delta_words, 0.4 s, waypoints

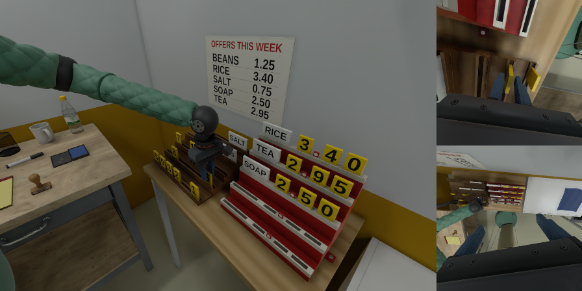R 211 -203 404, 0 100 0, 86 0 -51, 110. L -50 448 529, 0 100 0, -75 0 -66, 22. Camera 474, -1 53 85, 100 3 0

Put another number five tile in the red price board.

R right 0 tipaway 0 L left 1 down 2 tipaway 0 close 22
